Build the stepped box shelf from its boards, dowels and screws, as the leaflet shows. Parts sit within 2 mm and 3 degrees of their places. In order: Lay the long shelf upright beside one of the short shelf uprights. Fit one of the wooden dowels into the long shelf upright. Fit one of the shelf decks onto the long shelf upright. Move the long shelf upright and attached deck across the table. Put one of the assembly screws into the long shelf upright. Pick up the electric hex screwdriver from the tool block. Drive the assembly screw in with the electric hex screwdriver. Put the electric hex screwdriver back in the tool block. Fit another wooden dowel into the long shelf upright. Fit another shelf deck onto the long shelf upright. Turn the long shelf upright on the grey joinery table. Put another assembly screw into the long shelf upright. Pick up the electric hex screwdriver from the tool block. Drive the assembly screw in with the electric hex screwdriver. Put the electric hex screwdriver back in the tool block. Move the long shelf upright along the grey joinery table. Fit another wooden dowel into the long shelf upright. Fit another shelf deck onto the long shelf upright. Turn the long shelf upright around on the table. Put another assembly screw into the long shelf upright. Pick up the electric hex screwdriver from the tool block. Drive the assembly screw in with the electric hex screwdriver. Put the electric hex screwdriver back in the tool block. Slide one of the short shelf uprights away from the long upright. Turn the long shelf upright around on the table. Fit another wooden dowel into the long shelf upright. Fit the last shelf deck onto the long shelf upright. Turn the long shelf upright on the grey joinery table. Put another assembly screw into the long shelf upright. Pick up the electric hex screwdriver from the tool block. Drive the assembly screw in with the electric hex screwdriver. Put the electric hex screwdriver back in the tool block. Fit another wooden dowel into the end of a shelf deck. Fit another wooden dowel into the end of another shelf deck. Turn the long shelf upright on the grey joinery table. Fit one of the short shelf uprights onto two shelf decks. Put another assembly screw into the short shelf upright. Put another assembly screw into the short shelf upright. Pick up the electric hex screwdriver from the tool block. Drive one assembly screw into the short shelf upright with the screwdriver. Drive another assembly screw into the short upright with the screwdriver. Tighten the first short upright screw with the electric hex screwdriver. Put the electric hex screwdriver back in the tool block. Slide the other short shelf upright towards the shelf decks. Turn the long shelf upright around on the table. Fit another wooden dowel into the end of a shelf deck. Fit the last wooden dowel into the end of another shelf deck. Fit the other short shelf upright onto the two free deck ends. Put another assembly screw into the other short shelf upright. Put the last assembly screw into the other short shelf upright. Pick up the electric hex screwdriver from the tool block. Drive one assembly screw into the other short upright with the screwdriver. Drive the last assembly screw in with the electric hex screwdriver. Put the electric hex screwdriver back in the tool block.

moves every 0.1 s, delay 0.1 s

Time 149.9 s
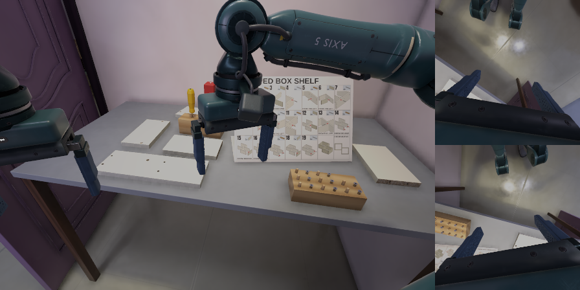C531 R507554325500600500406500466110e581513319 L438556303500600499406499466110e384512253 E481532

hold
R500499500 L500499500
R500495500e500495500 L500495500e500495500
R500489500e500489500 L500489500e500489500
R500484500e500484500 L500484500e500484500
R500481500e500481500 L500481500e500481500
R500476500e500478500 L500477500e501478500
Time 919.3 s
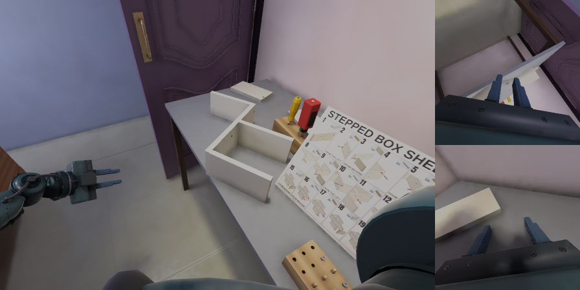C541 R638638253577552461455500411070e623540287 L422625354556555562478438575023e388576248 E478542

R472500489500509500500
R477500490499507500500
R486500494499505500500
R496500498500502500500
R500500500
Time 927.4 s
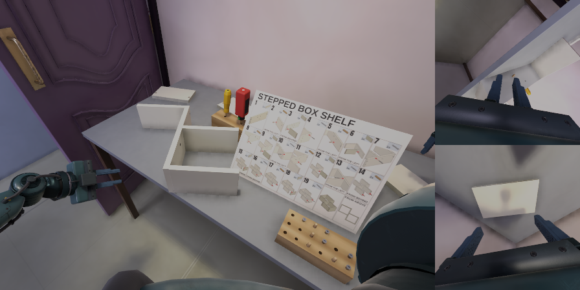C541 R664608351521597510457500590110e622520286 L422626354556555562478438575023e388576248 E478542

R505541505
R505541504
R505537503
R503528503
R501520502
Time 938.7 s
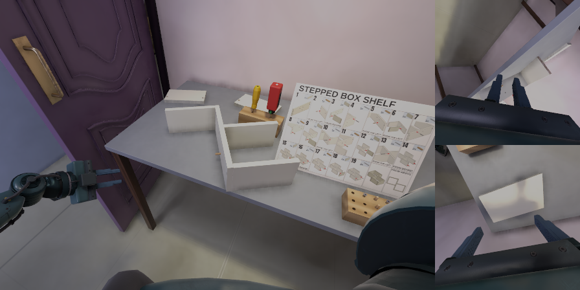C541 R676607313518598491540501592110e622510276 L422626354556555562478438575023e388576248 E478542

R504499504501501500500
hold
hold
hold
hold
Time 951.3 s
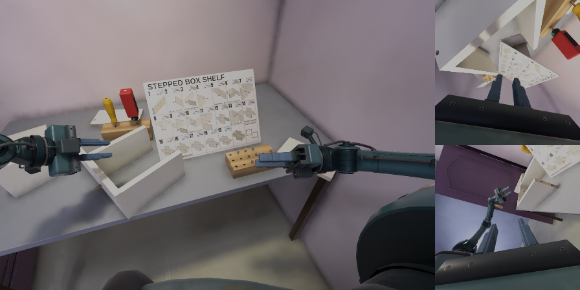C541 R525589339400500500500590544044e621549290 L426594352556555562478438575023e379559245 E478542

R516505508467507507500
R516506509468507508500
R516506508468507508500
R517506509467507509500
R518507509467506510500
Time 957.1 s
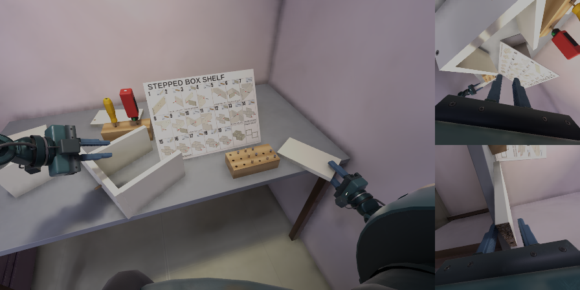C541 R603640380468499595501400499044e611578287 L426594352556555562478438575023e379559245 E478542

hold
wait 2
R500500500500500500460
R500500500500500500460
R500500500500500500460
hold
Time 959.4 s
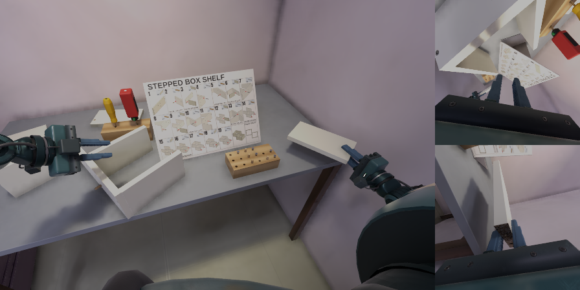C541 R610620383468500595500400500018e620559287 L426594352556555562478438575023e379559245 E478542

R472489493500498507500 L520480495507504513500
R459484490500497510500 L530470493510505520500
R450481488500496513500 L536465491512507524500
R446479488500496514500 L540464490513508526500
R445479487500496514500 L540465490514508527500
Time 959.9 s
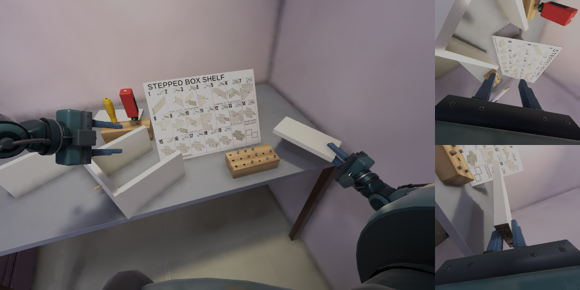C541 R590613378464495593517401502018e622553287 L440580349543560567507424564050e377549247 E478542

R445479487500495514500 L540466490514508528500
R446480487500495515500 L541467490514508528500
R446480488501496515500 L541469490514508527500
R446480487501496514500 L541470490514508527500
R446479487500496514500e494516503 L541472490514508527500e531470530
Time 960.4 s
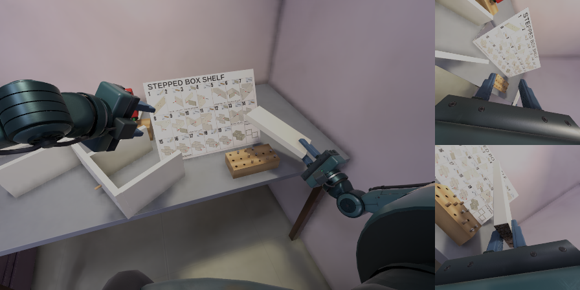C541 R561603371460487591541409505018e621553287 L462563343523559578556427539050e384537260 E478542

R446479487500496514500 L540475490513508526500e532468528
R446480487500496515500 L532481492511507521500e529474521
R446481487500496515500 L523487494508505515500
R446481487501496514500 L512493497504502508500
R446480487501496514500 L504498499
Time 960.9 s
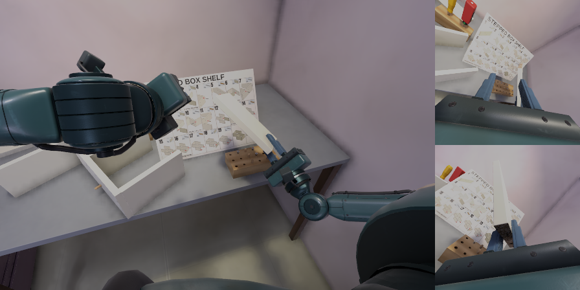C541 R532592364459477588563423510018e616566289 L479552339511549586584449518050e399522273 E478542

R446481487500496514500
R446481487500496514500e467538506
R447482487500495514500e463536507
R450482488500496514500e460533506
R459486490500497511500
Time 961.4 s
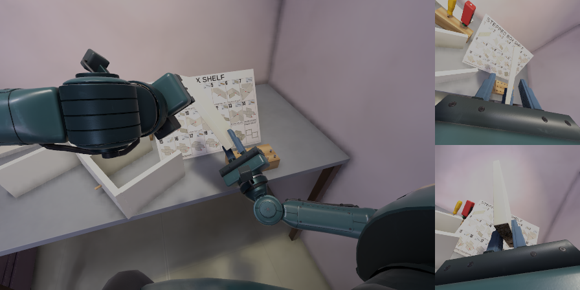C541 R503582357459468586580441516018e600588291 L479552340511549587584449518050e401521274 E478542

R470489493501498508500
R485495496501498504500
R495498498
hold
R500499500500500501500
hold
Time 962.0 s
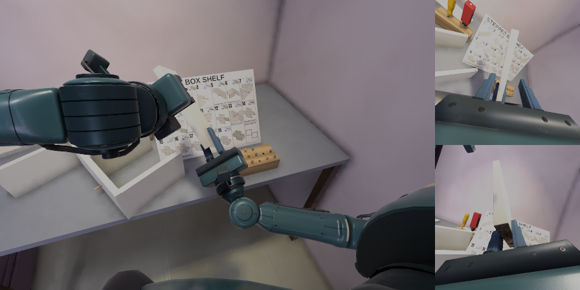C541 R492579355460464584584449518018e588596292 L479552340511549586584449518050e400522274 E478542

hold
hold
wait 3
L501506510
L501513520
L502516525
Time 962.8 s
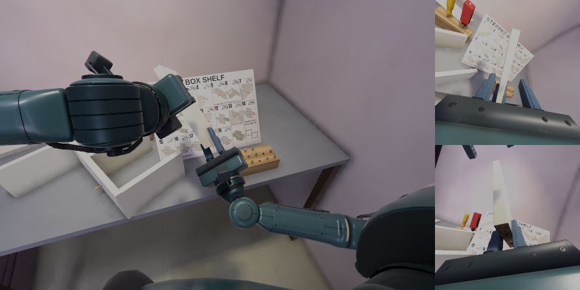C541 R492579355460464585584449518018e588596292 L479554343511549587584449518050e401523275 E478542

L502516526
L502515524
L502512521e508507506
L503510518e507504505
L502509516e507506505
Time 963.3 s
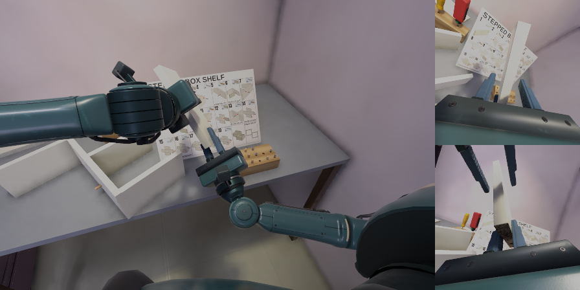C541 R492579355460464585584449518018e588596292 L480561355511549586584449518050e405528278 E478542

L501505509e504505503
Le502501501
L500500500
hold
L500500500500500500460
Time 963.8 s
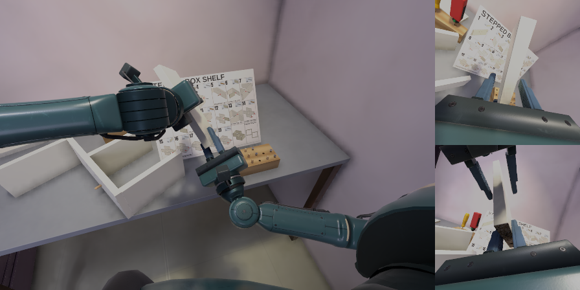C541 R492579355460464585584449518018e588596292 L481563359511549587584449518050e407530280 E478542

L500500499500500500460
L500500499500500500460
L500500500501500500461
hold
hold
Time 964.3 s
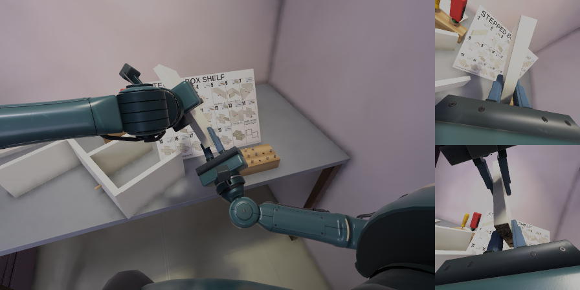C541 R492579355460464585584449518018e588596292 L481563359511548587584449518021e407530280 E478542

hold
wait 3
R500499499500500500527
hold
hold
R500501500 L500498500
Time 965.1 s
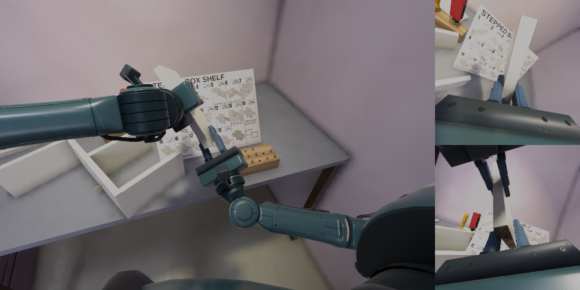C541 R492578355461464585584449517026e588596292 L481564359511549587584449518018e407530280 E478542

hold
hold
L500499500500500500500
hold
R503503494
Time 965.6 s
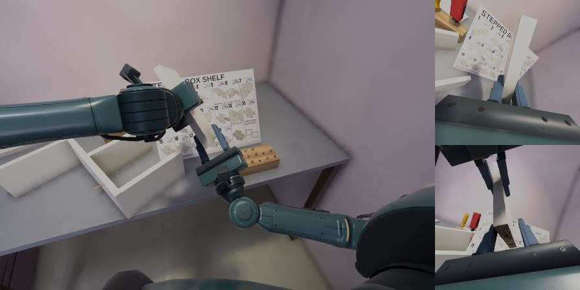C541 R492578355461464585584449518045e588596292 L481564359511549586584449518018e407530280 E478542

R508507484
R513511473
R516514464
R516514464e517496484
R513512472
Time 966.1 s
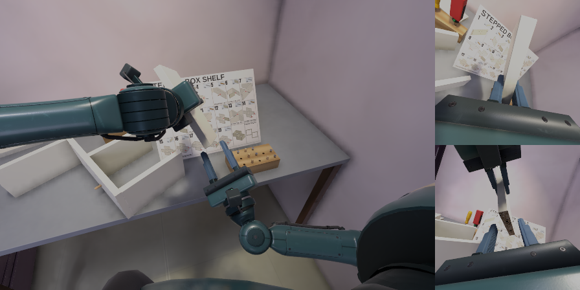C541 R497583344460464585584449518045e593596286 L481564359511549586584449518018e407530280 E478542

R508507483
R504503492
hold
hold
hold
L489501504499497495500
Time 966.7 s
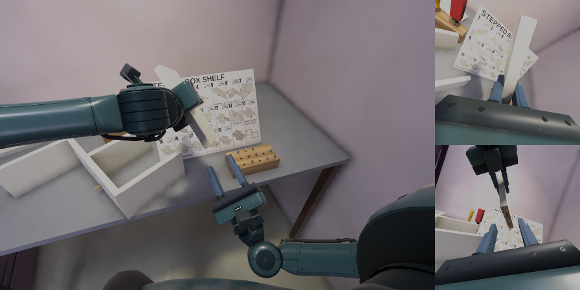C541 R501587335461464585584449518045e597595282 L481564359511549586584449518018e407530280 E478542

L476505509498493491500
L464510514497490487500e483512490
L459515516497488485500
L457520516497487484500
L458523516497488484500
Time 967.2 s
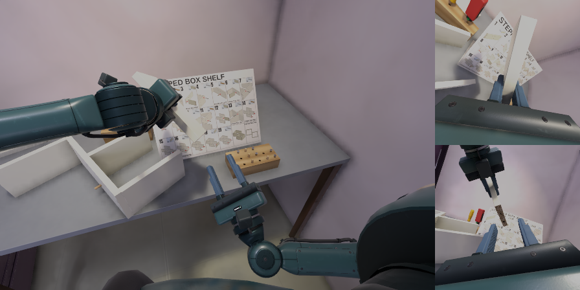C541 R501586336461464585584449518045e597595282 L467568364508551586571436531018e400535276 E478542

L461526515497489485500
L465527513497490487500e491517491
R500500500 L473522510498492490500
L481516507499494493500
L490508503
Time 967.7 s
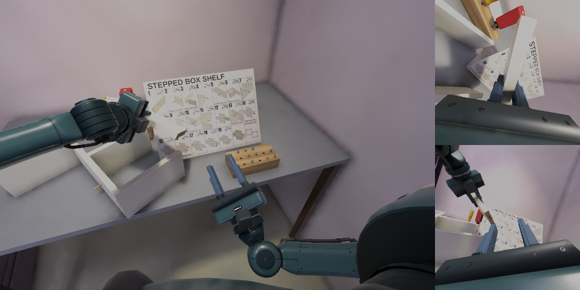C541 R501586336461464585584449518045e597595282 L448581372505555584544424547018e394546270 E478542

L497502501500499499500
hold
hold
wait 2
L500498499
L500497499
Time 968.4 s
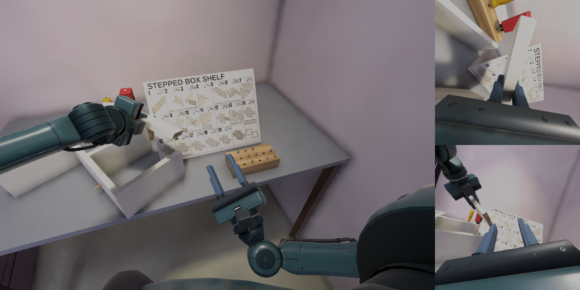C541 R501586336461464585584449518045e597595282 L445584373504555583541423549018e394548270 E478542

hold
hold
hold
B500502501
B499507503
B498513505
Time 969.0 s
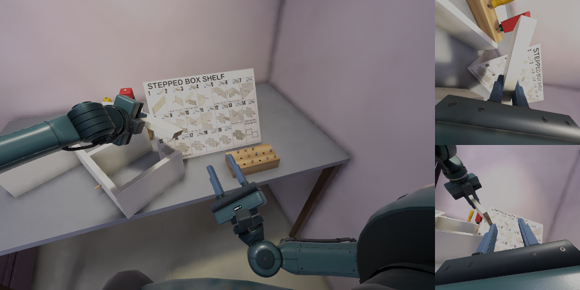C541 R501586336461464585584449518045e597595282 L445583372504555583541423549018e394548270 E478542

B497520508
B497526510
B496531512
B496533512
B495534513
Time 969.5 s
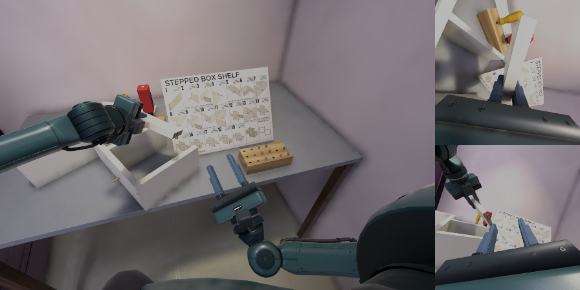C541 R501586336461464585584449518045e595595282 L445583372504555583541423549018e392548268 E478542

B496532512
B496529512
B497525510
B497520508
B498513505
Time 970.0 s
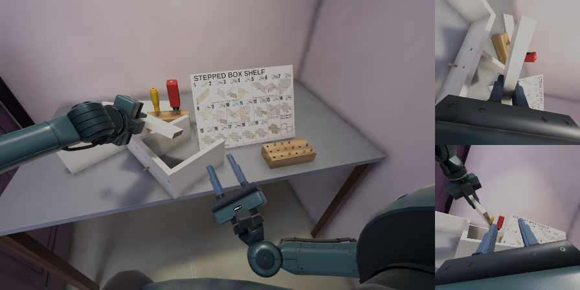C541 R501586336461464585584449517045e598595282 L445583372505555583541423549018e394548270 E478542

B499506502
B504504502
B512509504
B521517508
B529525512
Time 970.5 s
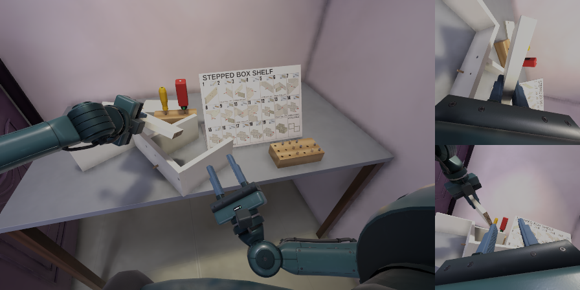C541 R501586336461464585584449517045e597595283 L445583372504555583541423549018e393548270 E478542

B534530514
B537533515
B537533515
B535530514
B530525512
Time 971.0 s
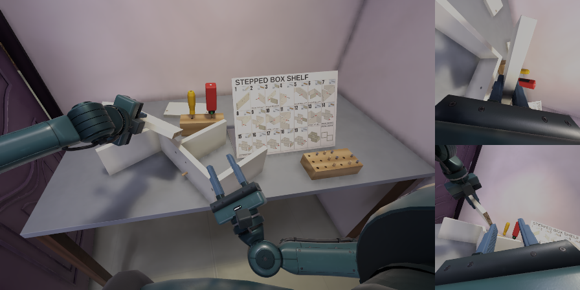C541 R501586336461464585584449518045e597595282 L445583372504555583541423549018e394548270 E478542

B523520510
B514513506
B506505502
hold
hold
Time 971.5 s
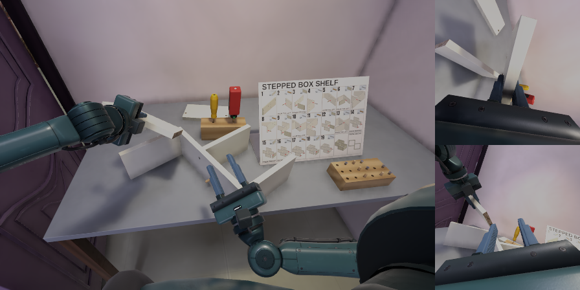C541 R501586336461464585584449517045e598595282 L445583372505555583540423549018e394547270 E478542

hold
hold
hold
hold
R500486496509500499495 L500500500500500500500
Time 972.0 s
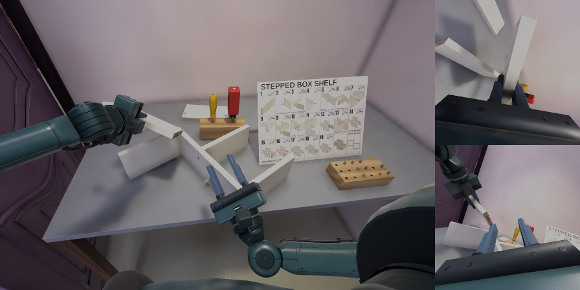C541 R501586336461464585584449518045e597595282 L445583372505555583541423549018e394548270 E478542

R500470492518501498500
R501458487525501498500
R501452483531501498500
R499453478533502498500
R498456474534502499500
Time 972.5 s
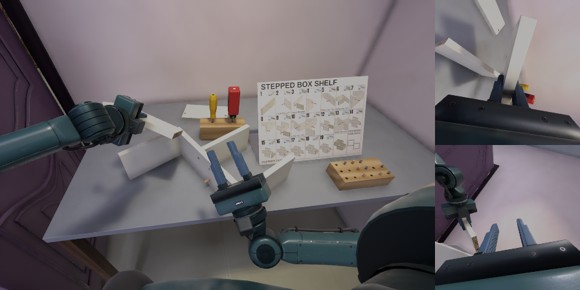C541 R501567329460434564582444493040e598593286 L445583372504555583541423549018e394548270 E478542

R497460471534501499500e497491519
R497465469534501500500
R496470467533502500500
R496476465533502500500
R496482465534501501500
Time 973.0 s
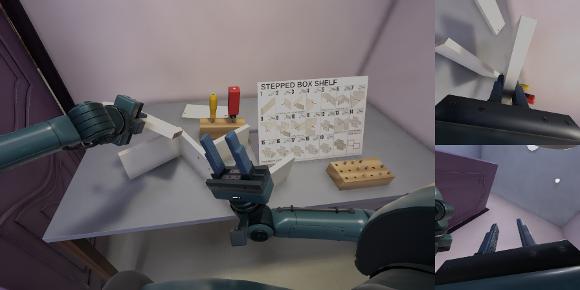C541 R499548313461409515581459458040e596589294 L445583372504555583541423549018e394548270 E478542

R495488465534501501500
R494493465533501502500
R494499466533500502500
R494505469534500502500
R495510472534501502500 L501498499500501501500
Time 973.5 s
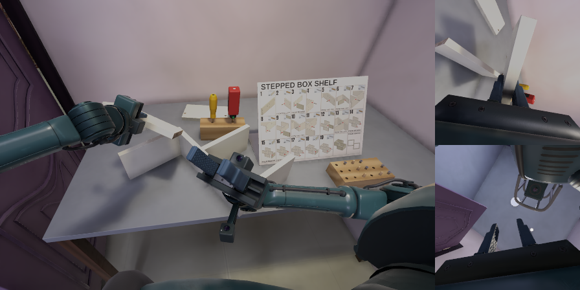C541 R497544294464416459581494441040e591585303 L445583372504555583541423549018e394547270 E478542

R495516475533500502500 L506494495497504507500
R495520478533499502500 L511490489493508513500
R495525483533499502500e490484518 L515488483490513518500
R495528487534499502500 L514491478488517522500
R495532493534499502500 L512495475487520523500
